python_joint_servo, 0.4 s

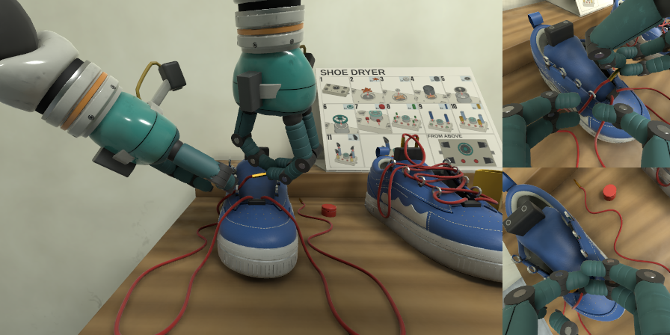R joints 150 43 -111 120 -94 66 53, 471 -30 102, 44 -8 -89, -55 -81 -19, 0, tips 0 -6 130, 12 3 131, -12 5 131. L joints 75 69 -51 141 -139 54 -42, 465 40 89, 54 -62 -57, -76 -66 0, 12, tips 0 15 130, 12 -14 131, -12 -14 130. Torso joints 379. Base. Head 0 10. Camera 188 0 159, 98 0 -17, 0 -100 0
right.servo_j([2.614, 0.748, -1.936, 2.101, -1.649, 1.149, 0.932])
right.gripper.move(0.000)
right.move_thumb(0.000, -0.006, 0.130)
right.move_index(0.012, 0.003, 0.131)
right.move_middle(-0.012, 0.005, 0.131)
left.servo_j([1.304, 1.202, -0.893, 2.456, -2.433, 0.938, -0.733])
left.gripper.move(0.012)
left.move_thumb(0.000, 0.015, 0.130)
left.move_index(0.012, -0.014, 0.131)
left.move_middle(-0.012, -0.014, 0.130)
torso.move(0.379)
base.move(0.000, 0.000, 0.000)
head.move(0.000, 0.175)

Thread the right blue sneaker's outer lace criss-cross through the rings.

right.servo_j([2.589, 0.831, -1.906, 2.098, -1.586, 1.098, 0.866])
right.move_thumb(0.000, -0.002, 0.128)
right.move_index(0.012, 0.000, 0.130)
right.move_middle(-0.012, 0.003, 0.129)
left.servo_j([1.454, 1.163, -0.922, 2.431, -2.270, 1.073, -0.785])
head.move(0.002, 0.175)
